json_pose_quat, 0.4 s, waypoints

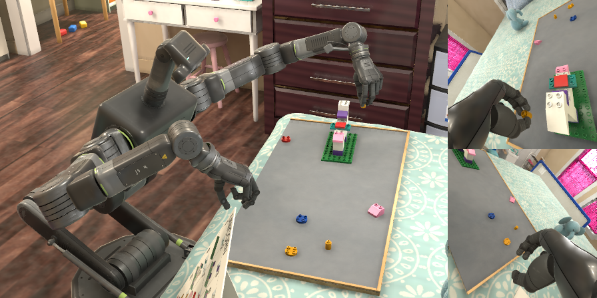R 557 -231 194, 2 -1 -100, 74 68 1, 28, tips 15 25 124, 24 68 126, 6 68 125, -10 40 66, -21 39 60. L 600 514 154, 3 -1 -100, -74 67 -3, 8, tips 15 -34 124, 24 -57 126, 6 -57 125, -10 -40 64, -21 -39 57. Base. Camera 1181 -1218 1000, -48 73 -49, 85 52 -5
{"right": {"position": [0.557, -0.231, 0.194], "rotation": [0.011, 0.403, 0.915, 0.001], "gripper": 0.028, "thumb": [0.015, 0.025, 0.124], "index": [0.024, 0.068, 0.126], "middle": [0.006, 0.068, 0.125], "ring": [-0.010, 0.040, 0.066], "little": [-0.021, 0.039, 0.060]}, "left": {"position": [0.600, 0.514, 0.154], "rotation": [0.013, -0.406, 0.914, -0.009], "gripper": 0.008, "thumb": [0.015, -0.034, 0.124], "index": [0.024, -0.057, 0.126], "middle": [0.006, -0.057, 0.125], "ring": [-0.010, -0.040, 0.064], "little": [-0.021, -0.039, 0.057]}, "base": [0.000, 0.000, 0.000]}

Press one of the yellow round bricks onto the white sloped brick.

{"right": {"position": [0.558, -0.231, 0.193], "ring": [-0.010, 0.040, 0.065]}, "left": {"position": [0.555, 0.484, 0.192], "rotation": [0.015, -0.381, 0.924, -0.014], "gripper": 0.000, "thumb": [0.017, -0.053, 0.117], "index": [0.021, -0.045, 0.121], "middle": [0.006, -0.049, 0.121], "ring": [-0.010, -0.040, 0.059], "little": [-0.020, -0.039, 0.055]}}
